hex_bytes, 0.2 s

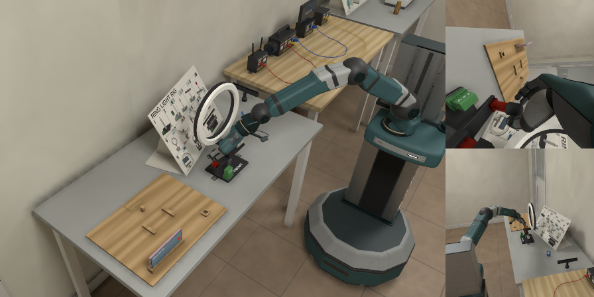R 8 1016 1155, -49 79 37, -57 3 -82, 39, tips 15 19 124, 22 72 125, 4 73 125. Base. Camera 1148, 2 65 76, 100 -3 0

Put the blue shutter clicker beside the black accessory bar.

8008008008008008009277FE8138097F37FB8118017EE808800800800
